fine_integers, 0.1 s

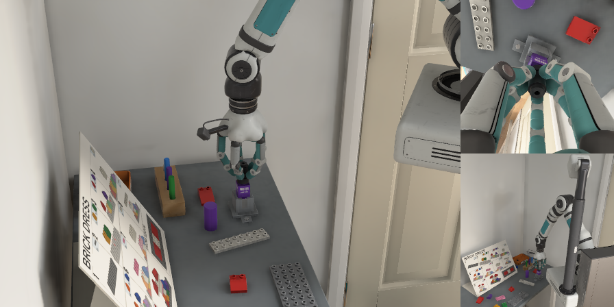R 493 130 868, 0 0 -100, 2 -100 0, 19, tips 0 -17 147, 17 -6 148, 10 14 148, -11 14 148, -17 -5 148. Base. Camera 12 1373 1669, 33 -80 -50, -93 -38 0
49339,13043,86837,31372,340,-38,1881,0,-1732,14738,1715,-562,14789,999,1385,14808,-1056,1435,14792,-1706,-537,14817,0,0,0

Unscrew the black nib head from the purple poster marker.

49257,13045,86719,31271,2389,-55,116,0,-412,13926,-256,95,13533,-153,-168,13541,206,-335,13488,368,121,13513,-8,6,-1
